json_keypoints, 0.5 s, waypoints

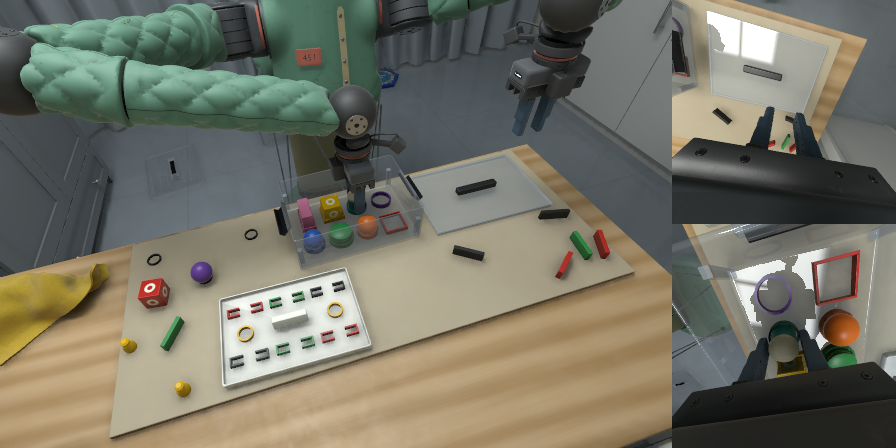R 572 -20 39, 0 0 -100, 100 9 0, 42. L 613 301 182, 0 -1 -100, -8 100 -1, 28. Camera 1120 -127 587, -66 7 -74, 19 98 -8
{"right": {"points": [572.4, -19.5, 159.1, 541.3, -22.4, 39.2, 603.4, -17.0, 39.1]}, "left": {"points": [612.6, 301.4, 302.4, 611.0, 324.7, 182.2, 614.9, 276.8, 182.5]}}

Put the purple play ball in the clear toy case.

{"right": {"points": [574.3, -22.1, 198.4, 537.9, -29.1, 78.5, 610.2, -16.1, 78.3]}, "left": {"points": [612.6, 301.4, 302.4, 611.0, 324.5, 182.3, 614.8, 276.7, 182.6]}}
